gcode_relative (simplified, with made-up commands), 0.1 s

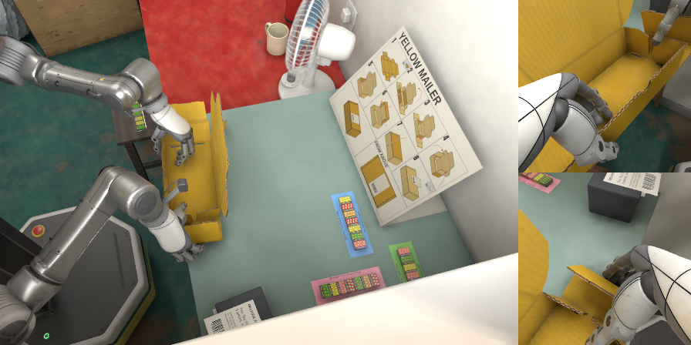R 484 -171 828, 34 42 -84, 3 -90 -44, 94, tips 10 -4 134, 25 106 136, 6 106 135, -11 107 131. L 474 54 803, -30 -20 -93, -83 54 15, 35, tips 14 -22 134, 25 -75 136, 6 -73 133, -11 -67 129. Base. Camera 499 -553 1823, 17 43 -89, 96 -29 4

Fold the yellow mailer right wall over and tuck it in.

T1 G91 G1 X1.2 Y5.7 Z5.9 A0.0 B0.0 C0.0 S94.3
T2 G91 G1 X0.0 Y0.0 Z0.0 A0.0 B0.0 C0.0 S35.9
